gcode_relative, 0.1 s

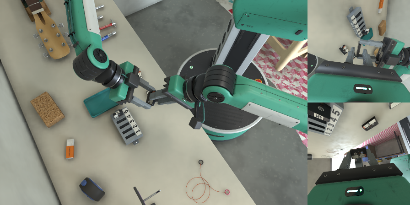R 460 -347 108, -4 72 -69, -100 -5 0, 49. L 464 -317 122, 4 -69 -72, 4 -72 69, 26. Camera 760 -269 796, -39 -8 -92, -24 97 2

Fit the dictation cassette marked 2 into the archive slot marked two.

T1 G91 G1 X0.0 Y0.0 Z0.0 A0.0 B0.0 C0.0 S39.2
T2 G91 G1 X-0.8 Y-2.3 Z-2.4 A0.6 B0.1 C-0.1 S26.2
